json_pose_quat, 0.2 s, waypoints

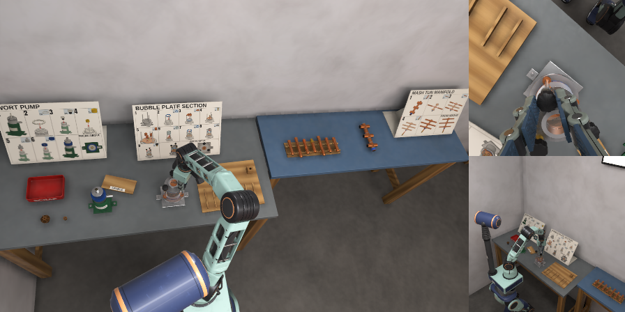R 462 8 188, 0 0 -100, -79 61 0, 25. Base. Camera -142 161 1598, 44 -25 -86, -20 -96 18
{"arm": {"position": [0.462, 0.008, 0.188], "rotation": [0.002, -0.443, 0.896, 0.002], "gripper": 0.025}, "base": [0.000, 0.000, 0.000]}

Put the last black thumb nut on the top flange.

{"arm": {"rotation": [-0.002, -0.449, 0.894, 0.002], "gripper": 0.016}, "base": [0.000, 0.000, 0.001]}
